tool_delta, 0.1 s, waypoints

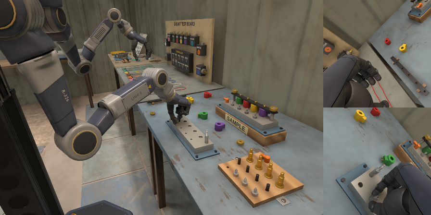R 43 379 713, -1 100 1, 75 0 66, 2, tips 14 34 124, 16 58 126, 7 45 63, -10 41 56, -22 42 51. L -115 174 1054, 0 100 0, -99 0 -15, 39, tips 15 -20 124, 21 -75 125, 4 -74 125, -12 -75 122, -27 -77 109. Base. Camera 425, -2 41 91, 100 5 0

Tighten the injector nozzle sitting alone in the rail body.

R501500500500500600498t505516495i502483493m500500500r500502499l501499500 L499500500500501499500t500500500i500500500m500500500l500500500 B500500500
